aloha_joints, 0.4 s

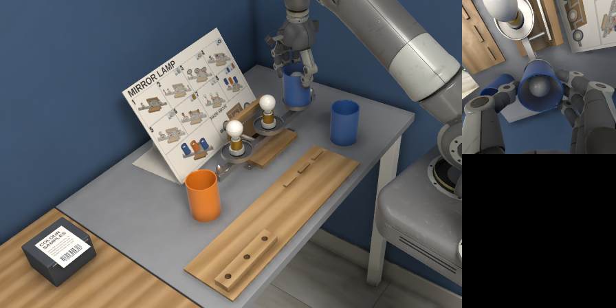R joints -15 48 -48 85 18 73 -45, 666 -172 181, 3 -1 -100, 96 -28 4, 74, tips 0 -47 176, 30 40 178, 0 50 178, -30 40 178. Torso joints 815. Base. Camera -240 796 948, 62 -48 -62, -66 -74 -9
[-0.258, 0.830, -0.833, 1.489, 0.317, 1.277, -0.789, 0.48, 0.000, -0.047, 0.176, 0.030, 0.040, 0.178, 0.000, 0.050, 0.178, -0.030, 0.040, 0.178, 0.815, 0.000, 0.000, 0.000]

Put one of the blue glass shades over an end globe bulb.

[-0.258, 0.828, -0.833, 1.488, 0.315, 1.278, -0.789, 0.48, 0.000, -0.049, 0.176, 0.030, 0.041, 0.178, 0.000, 0.050, 0.178, -0.030, 0.041, 0.178, 0.815, 0.000, 0.000, 0.000]
